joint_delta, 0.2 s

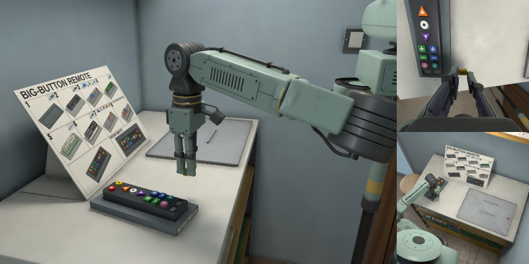R joints -84 104 74 108 -110 -101 -17, 620 200 95, -1 -1 -100, -20 -98 1, 18. Torso joints 597. Camera 444 846 419, 22 -92 -34, -97 -23 0

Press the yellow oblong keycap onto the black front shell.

R472500515446522497597493
